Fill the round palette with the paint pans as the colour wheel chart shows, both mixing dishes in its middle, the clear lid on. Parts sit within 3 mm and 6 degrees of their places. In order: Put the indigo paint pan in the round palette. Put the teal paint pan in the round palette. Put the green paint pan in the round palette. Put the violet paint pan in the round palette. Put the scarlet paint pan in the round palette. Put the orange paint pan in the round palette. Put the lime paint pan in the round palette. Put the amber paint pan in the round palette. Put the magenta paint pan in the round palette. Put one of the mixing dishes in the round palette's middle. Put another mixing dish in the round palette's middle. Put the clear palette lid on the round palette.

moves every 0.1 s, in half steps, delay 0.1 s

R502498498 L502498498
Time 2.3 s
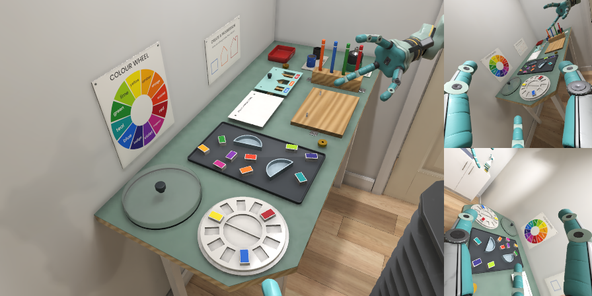C541 R578594426413507451451469582142t500418647i571541647m429541647e667536431 L518600290487507599599504513142t500582647i571459647m429459647e572637200

B503499506
B511496520
B518494534
B520493538
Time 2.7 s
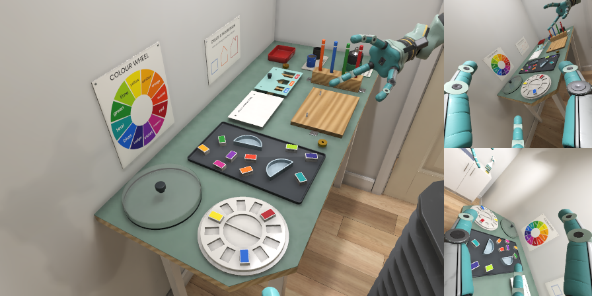C541 R572594425415507448449469580142t500418647i571541647m429541647e663536433 L518599287483507598598504517142t500582647i571459647m429459647e573637200

R492500501 B515495527
hold
hold
hold
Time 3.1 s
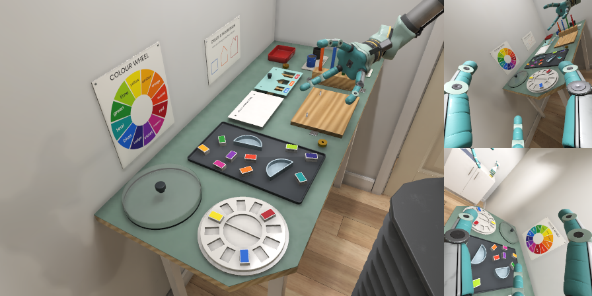C541 R557595425419507442443470576142t500418647i571541647m429541647e646536438 L511600283477507597597503523142t500582647i571459647m429459647e576637198

hold
hold
hold
hold
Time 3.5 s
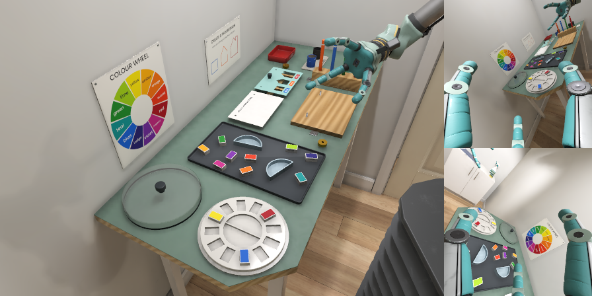C541 R560594424418507443444469577142t500418647i571541647m429541647e647536438 L513600283477507597597504523142t500582647i571459647m429459647e576637198

hold
hold
hold
hold
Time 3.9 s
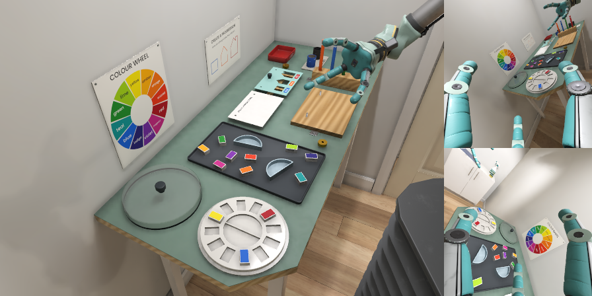C541 R559594424418507443444469577142t500418647i571541647m429541647e647536438 L513600283477507597597504523142t500582647i571459647m429459647e576637198

hold
R497496494505496503500t500503500i497498500m503498500
R494494491511490506500t500512500i490494500m510494500
R489490484522482512500i490494500m510494500
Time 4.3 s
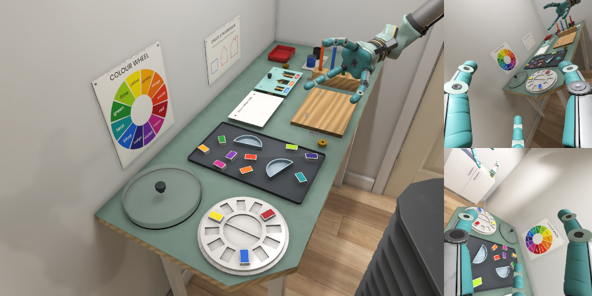C541 R559594424419507442443468576142t500420647i569540647m431540647e647536438 L513600283477507597597504523142t500582647i571459647m429459647e576637198

R486490478533472517500t500510499i491495499m509495499
R485498472542464519500t500507499i491495499m509495499
R491512469550456522500t500506500i490495500m510495500
R497528470552452522500t500505500i489494500m511494500
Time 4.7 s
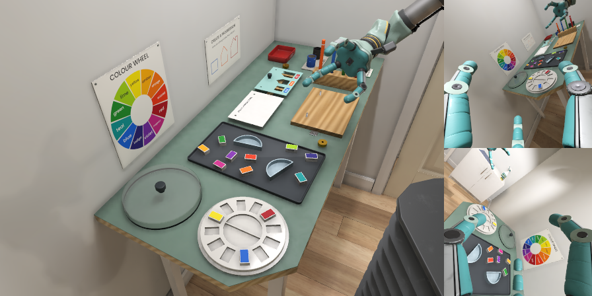C541 R557594420427511432437452560114t500434646i556532646m444532646e645537439 L513600283477507597597504523142t500582647i571459647m429459647e576637198

R505542473555448523500t500506500i489494500m511494500
R512554478553446523500t500507500i490494500m510494500
R517560481552444522500t500508500i490494500m510494500
R522566486550444522500t500509500i490494500m510494500
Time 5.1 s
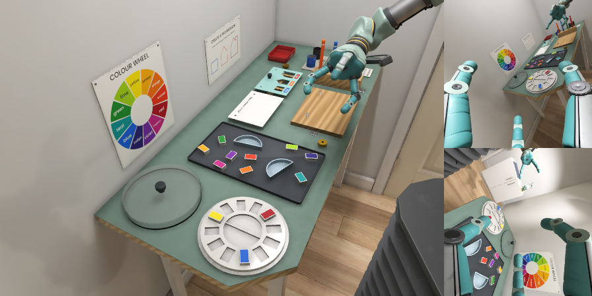C541 R558601416445525420432431525090t500442646i543525647m457525647e641540443 L513600283477507597597504523142t500582647i571459647m429459647e576637198

R525566490550442522500t500509500i490494500m510494500
R526554496549440524500t500509500i490494500m510494500
R528538499547440524500t500512500i490494500m510494500e474512513
R529518505545438525500t500512500i490494500m510494500e479506508
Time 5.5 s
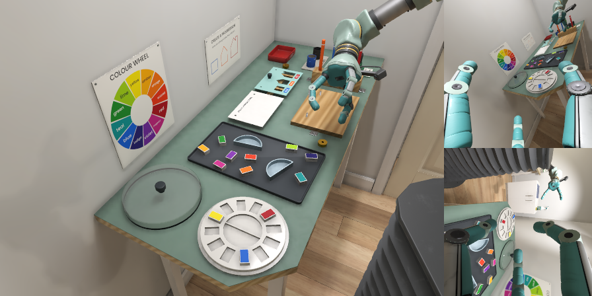C541 R562611415467541415440422486065t500453646i532518647m468518647e635544446 L513600283477507597597504523142t500582647i571459647m429459647e576637198

R530506509542438523500t500512500i496497500m504497500
R528498511541438524500t500512500i496498500m504497500
R527496514541436524500t500506500i499499500m501499500
R525496516539436526500t500506498i488493496m512493496
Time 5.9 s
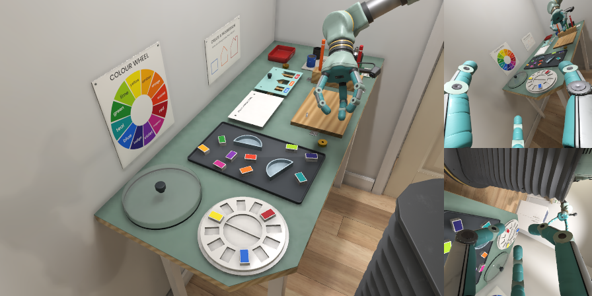C541 R567613416488557419460422451043t500468647i525514647m475514647e632544447 L513600283477507597597504523142t500582647i571459647m429459647e576637198

R523496518537434526500t500503500i499499500m501500500
R520494521535434527500t500508498i491495497m509495497
R518494521533432527500t500517494i482490490m518490490
R514496522531432527500t500500501i501501500m499501500
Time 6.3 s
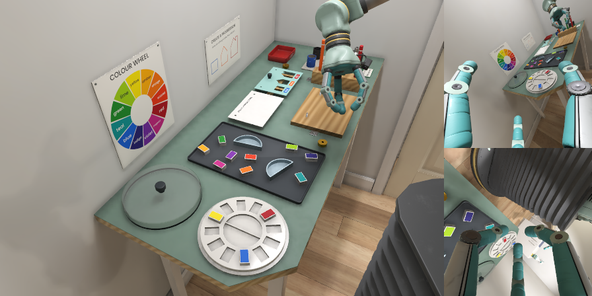C541 R570613420506572430492431428028t500475645i517510645m483510645e630542447 L513600283477507597597504523142t500582647i571459647m429459647e576637198

R510500521531432527500t500495503i509506504m491506504
R503510520529432528500i514508506m486508506
R499522516529432528500e481506507
R492534515529430528500
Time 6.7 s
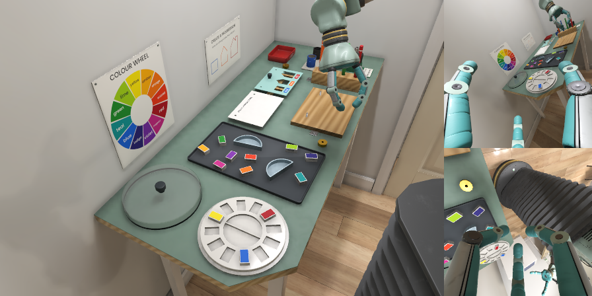C541 R572615424517583447529445422034t500474647i521512646m479512646e628540447 L513600283477507597597504523142t500582647i571459647m429459647e576637198

R488540512527430528500
R481546509527430528500
R474550504525430528500
R469556499525430528500
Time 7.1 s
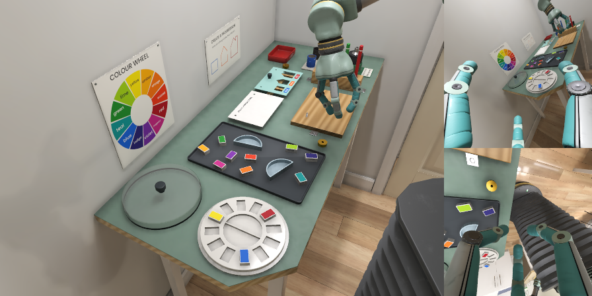C541 R570621426520592467563462432037t500473647i523513646m477513646e624541448 L513600283477507597597504523142t500582647i571459647m429459647e576637198

R462560494523430530500
R458566489523432530500
R453570486523432530500
R452568482521438529500
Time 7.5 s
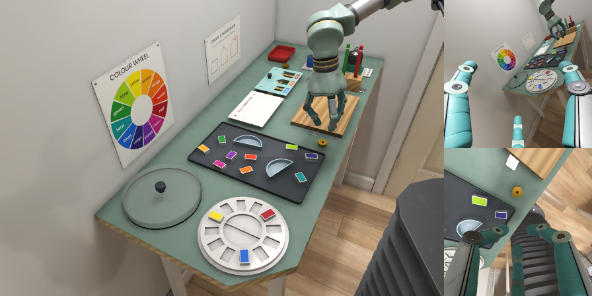C541 R564631426514598485588481457037t500473647i523513646m477513646e619545450 L513600283477507597597504523142t500582647i571459647m429459647e576637198

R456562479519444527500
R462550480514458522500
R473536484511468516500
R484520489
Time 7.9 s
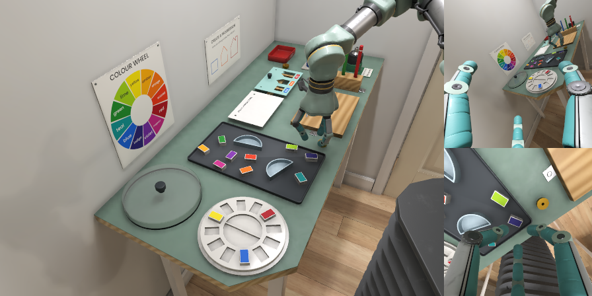C541 R556641424503600497599496483037t500473647i523513646m477513646e613553453 L513600283477507597597504523142t500582647i571459647m429459647e576637198

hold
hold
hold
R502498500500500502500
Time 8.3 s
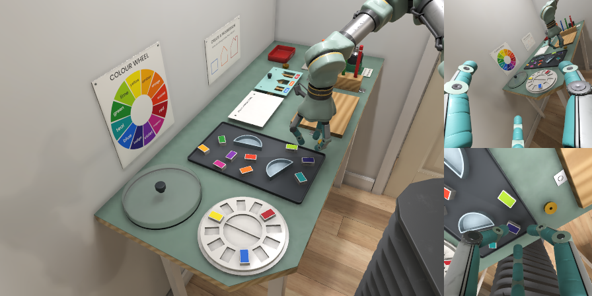C541 R555643423500600500599499489037t500473647i523513646m477513646e611555454 L513600283477507597597504523142t500582647i571459647m429459647e576637198

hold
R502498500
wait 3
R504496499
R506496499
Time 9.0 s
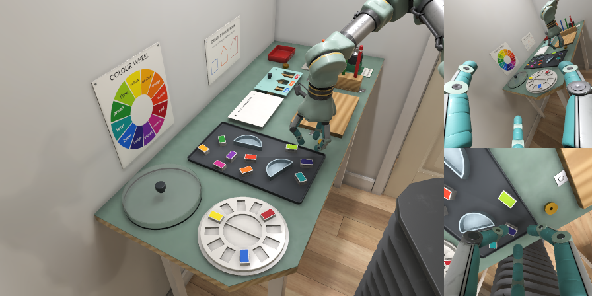C541 R555643423500600500599500489037t500473647i523513646m477513646e611555453 L513600283477507597597504523142t500582647i571459647m429459647e576637198

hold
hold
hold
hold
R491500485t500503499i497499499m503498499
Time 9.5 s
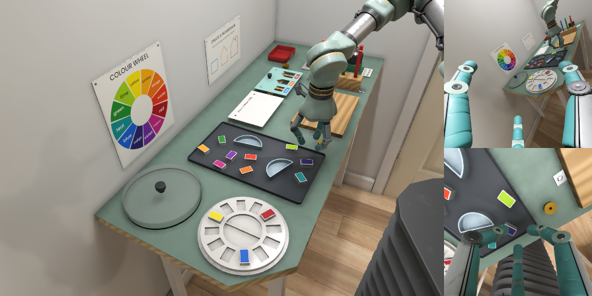C541 R555643423500600500599500489037t500473647i523513646m477513646e612555453 L513600283477507597597504523142t500582647i571459647m429459647e576637198

R483504472t500511496i488493495m512493495
R478508463502500500500t500504499i496498499m504498499
R476510466t500511496i487493494m512493494
R483510474t500495502i505503503m495503503
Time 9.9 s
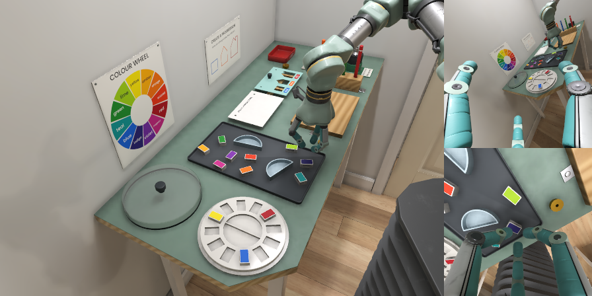C541 R553644420500600500599500489022t500480645i516509644m484509644e609559454 L513600283477507597597504523142t500582647i571459647m429459647e576637198

R491510485t500495502
R499506492500500500500
hold
hold
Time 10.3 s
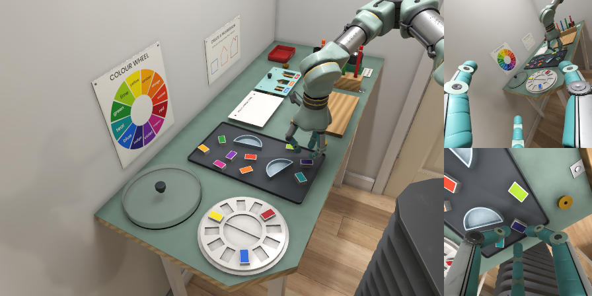C541 R551646418500600501599500489031t500477646i520512646m480511646e606565455 L513600283477507597597504523142t500582647i571459647m429459647e576637198

hold
R502496498
hold
R502498498
R502502500
R502502500
hold
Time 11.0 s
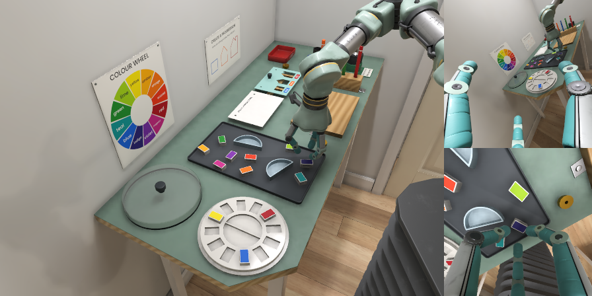C541 R551646417500600500599500489032t500476646i520512647m480512646e606566455 L513600283477507597597504523142t500582647i571459647m429459647e576637198

hold
hold
R504514497498500500500
R504532499
R504546499498502500500
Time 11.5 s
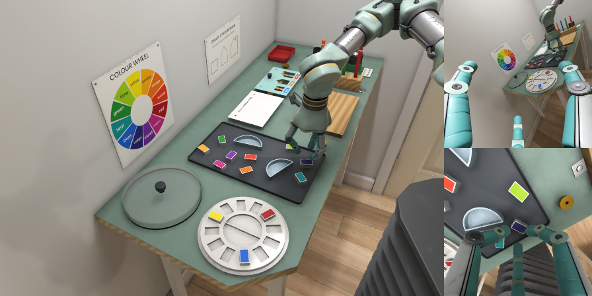C541 R551647417500600500599500489032t500476646i520512647m480512646e606566455 L513600283477507597597504523142t500582647i571459647m429459647e576637198

R504548499
R504538499
R502528500t500504500i497498500m503498500
R502516500t500505500i496497500m504498500
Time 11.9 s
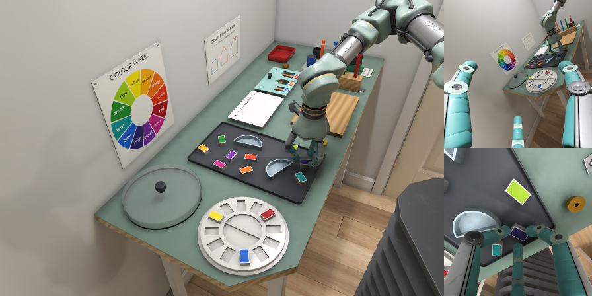C541 R551654417500600499599500488032t500476646i520512647m480512646e605569455 L513600283477507597597504523142t500582647i571459647m429459647e576637198

R502508498t500505500m504498500
Rt500504500i496497500m504498500
Rt500502499i496498498m504498498
Rt500505497i492496496m508496496
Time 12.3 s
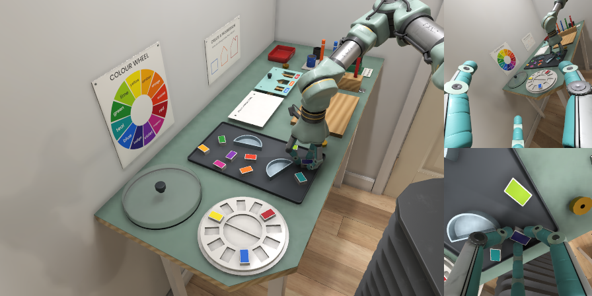C541 R551656417500600499599500488024t500481647i518510647m483510647e604571455 L513600283477507597597504523142t500582647i571459647m429459647e576637198

Rt500507496i489495494m511494494
R502498500i490495495m510495495
hold
hold
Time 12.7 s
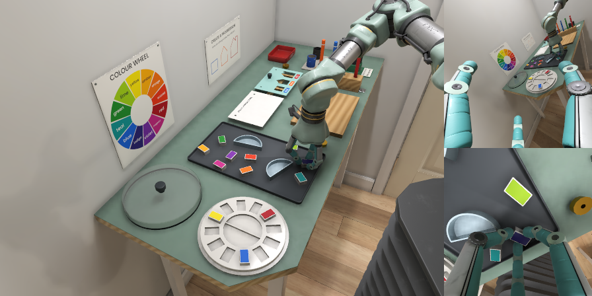C541 R551657417500600499599500488021t500483645i516509646m484509646e604571455 L513600283477507597597504523142t500582647i571459647m429459647e576637198

R502480500t500505498
R502460498
R496444487500504502500
R487440472500510502500
R475448447500520502500
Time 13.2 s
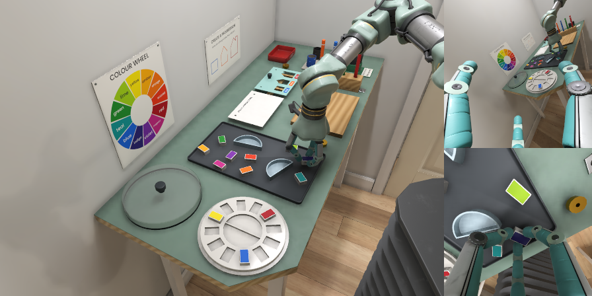C541 R551653417500600499599500488021t500483645i516509646m484509646e605569455 L513600283477507597597504523142t500582647i571459647m429459647e576637198

R461460427500528502500
R449474405500536502500
R440486388501542504500e377666458
R434492375501546504500
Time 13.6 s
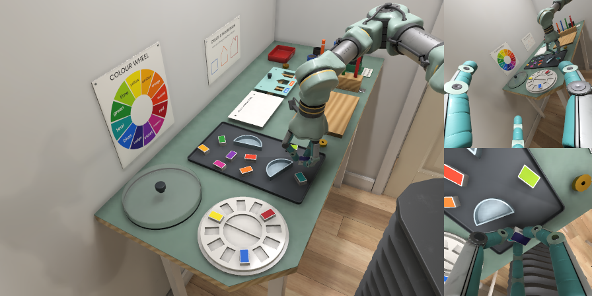C541 R545646408499600500597501476021t500483645i516509646m484509646e599581455 L513600283477507597597504523142t500582647i571459647m429459647e576637198

R431494370501550504500e342612428
R431494368499550504500e340570420
R431494370499550504500i490497495e344536415
R431494370499548504500e352512416
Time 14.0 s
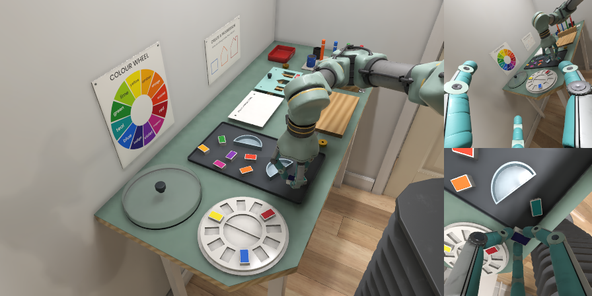C541 R535646389497600500588503452021t500483645i516509646m484509646e576602445 L513600283477507597597504523142t500582647i571459647m429459647e576637198

R431496372499548504500e359498408
R431496372499548506500e366488403
R432496374499548506500e378482403
R437498383497546507500e394478404
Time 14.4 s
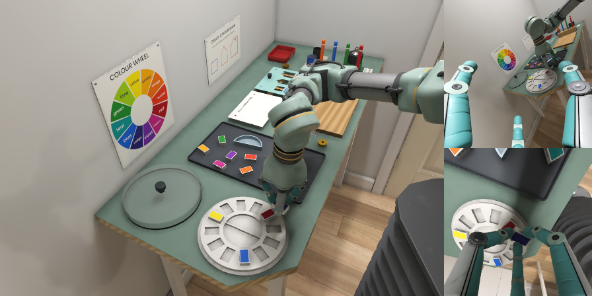C541 R524645369495600501573504432021t500483645i516509645m484509646e554603432 L513600283477507597597504523142t500582647i571459647m429459647e576637198

R446502398497540505500e415478415
R458506420497532505500e436476432
R470510442498522502500e455482451
R482514467498514502500
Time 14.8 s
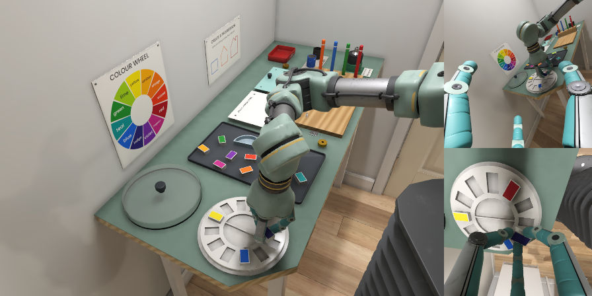C541 R515646353492600501556505417021t500483645i516509645m484509646e539599418 L513600282477507597597504523142t500582647i571459647m429459647e576637198

R493516483
R499516494
R502512500
Rm511496495
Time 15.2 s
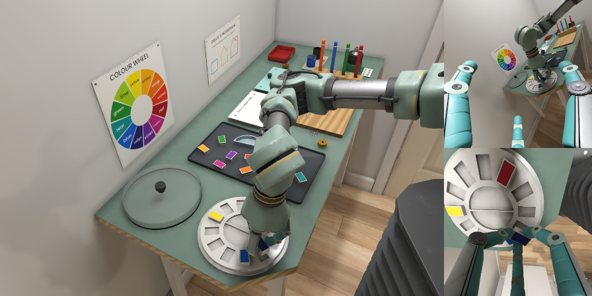C541 R512648348492600501551505414021t500483645i516509645m484509646e537599414 L513600282477507597597504523142t500582647i571459647m429459647e576637198

hold
hold
hold
hold
R502508502499502508500e505502507
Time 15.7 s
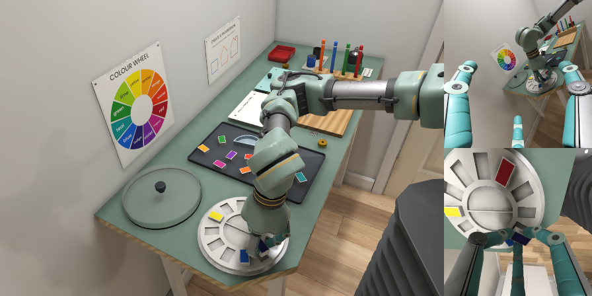C541 R512650348492600501551505414021t500483645i516509645m484509646e537599414 L513600282477507597597504523142t500582647i571459647m429459647e576637198

R503518504499502516500e508498511
R505524503500502522500e511500514
R507520503500500522500e511502514
R506514501499500516500e506498509
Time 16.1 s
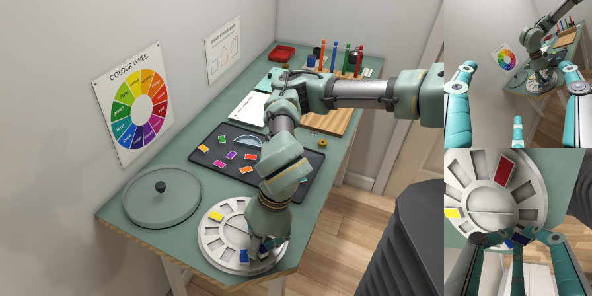C541 R512653349482598501549510413021t500483645i516509645m484509646e538599416 L513600283477507597597504523142t500582647i571459647m429459647e576637198

R506510499e501492506
R506504499e498492500
R508502499500500500500
R506502499500500488500
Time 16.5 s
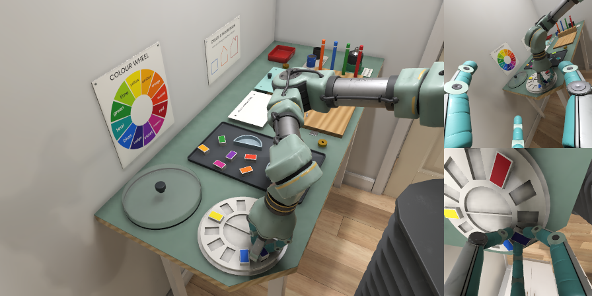C541 R513654349479598501549511413021t500483645i516509645m484509646e538599417 L513600283477507597597504523142t500582647i571459647m429459647e576637198

R500504500498500474500
R494504501496500466500
R492506501496500466500
R494504501496500476500
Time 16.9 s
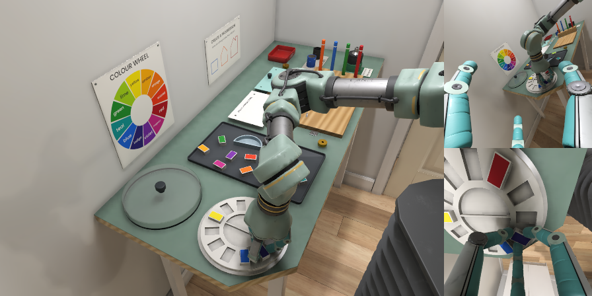C541 R513655349490600500550505413021t500483645i516509645m484509646e538598416 L513600282477507597597504523142t500582647i571459647m429459647e576637198

R496500501498500486500
hold
hold
hold
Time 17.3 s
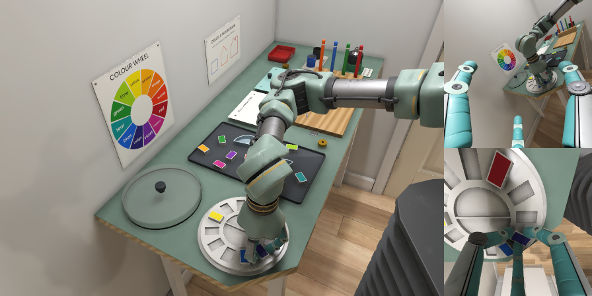C541 R512655349499600499550499413021t500483645i516509645m484509646e537598415 L513600283477507597597504523142t500582647i571459647m429459647e576637198

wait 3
R500500502
hold
hold
Rt500503498i493498497m509497496
R500498502t500501500i497499499m503499499
R500496502t500499500i501500500m499500500
R502492502t500498500i502501500m498501500
R502480502t500497500i502501500m498501500
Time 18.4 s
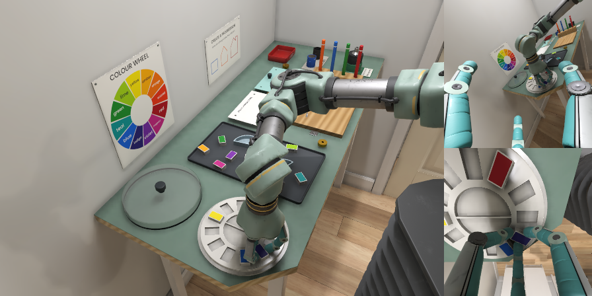C541 R512655349499600499550499413022t500482646i517510646m483510646e537598415 L513600282477507597597504523142t500582647i571459647m429459647e576637198

R504464501t500499500i499500500m500500499
R508454511t500496500i503502500m496502500
R516450524500502500500t500495500
R530456548500506500500t500495501i504502501m496502501
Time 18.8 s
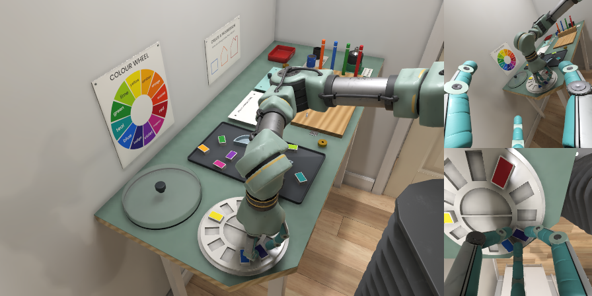C541 R512652349499600499550499413026t500480645i518511646m482511646e537596416 L513600283477507597597504523142t500582647i571459647m429459647e576637198

R542464568500508500500t500496501
R556476590500510500500i502501501
R564486605502512498500m499501500
R568494614502514498500
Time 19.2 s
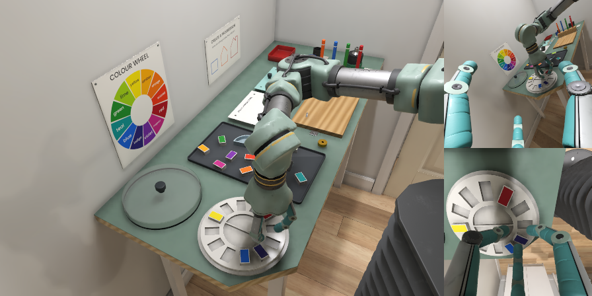C541 R517646358499600499547499412035t500474646i522512647m478513646e542592424 L513600282477507597597504523142t500582647i571459647m429459647e576637198

R571496618502514498500
R573498619502514500500
R573498619502514500500
R573498619502514500500
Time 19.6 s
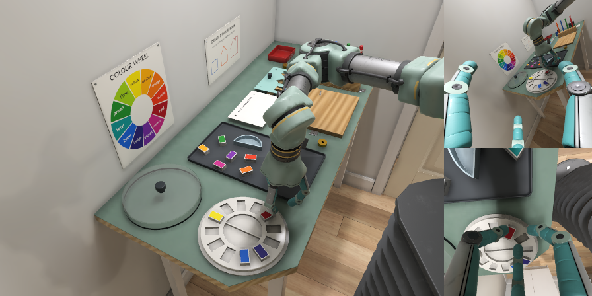C541 R527646375499600499540500408037t500474646i523513647m477513646e559590439 L513600283477507597597504523142t500582647i571459647m429459647e576637198

R573498617502514498500
R567496608500514500500
R559498595500512500500
R547498573
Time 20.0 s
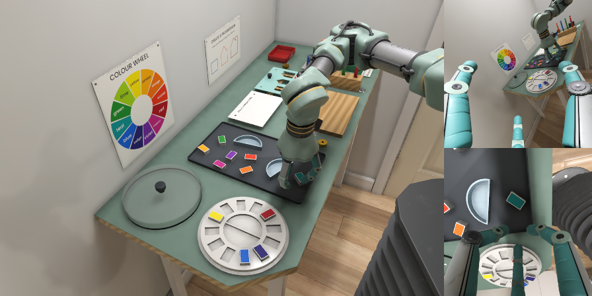C541 R538646394500600500533500406037t500474646i523513647m477513646e580585450 L513600283477507597597504523142t500582647i571459647m429459647e576637198

R533500553502506500500
R521502531
R511506514
hold
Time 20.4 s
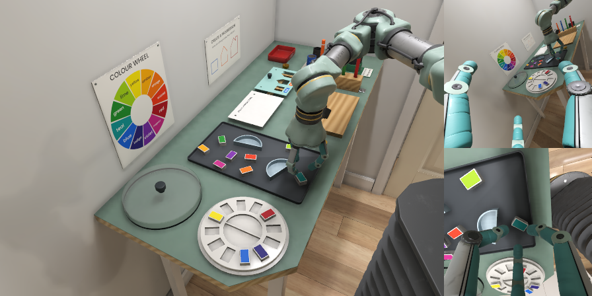C541 R544646403499600500530500404037t500474646i523513647m477513646e593580454 L513600283477507597597504523142t500582647i571459647m429459647e576637198

hold
hold
hold
hold
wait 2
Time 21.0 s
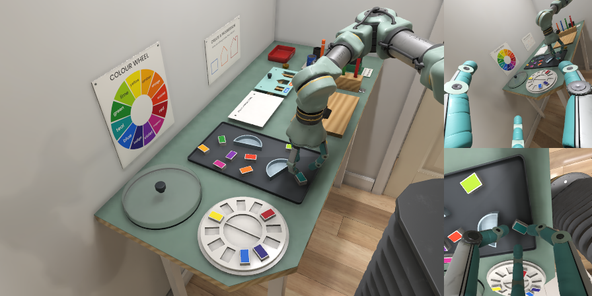C541 R544647404500600500529500404037t500474646i523513647m477513646e593580454 L513600283477507597597504523142t500582647i571459647m429459647e576637198

R504496497
hold
hold
R502496498
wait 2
R502514498
R502532498498502500500
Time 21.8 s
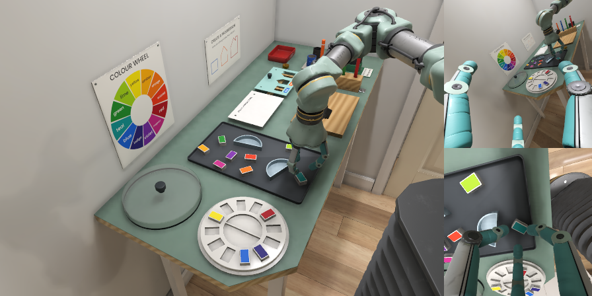C541 R544647404500600500529500404037t500474646i523513647m477513646e593580454 L513600283477507597597504523142t500582647i571459647m429459647e576637198

R502548498
R502550498t500504500i496498500m503498500
R502542498500500500500t500510500i495498500m508495500
R502528498t500505500i495498500m504498500
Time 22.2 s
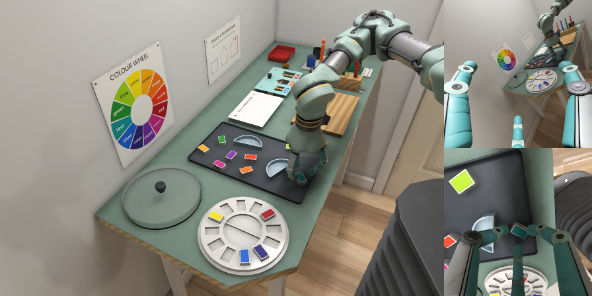C541 R544653404500600500528500404036t500474646i522513647m478513646e593582454 L513600283477507597597504523142t500582647i571459647m429459647e576637198

Rt500505500i495497500m504497500
Rt500501500i498498500m501499500
Rt500503499i496497498m505497498
Rt500506497i492496495m509495495
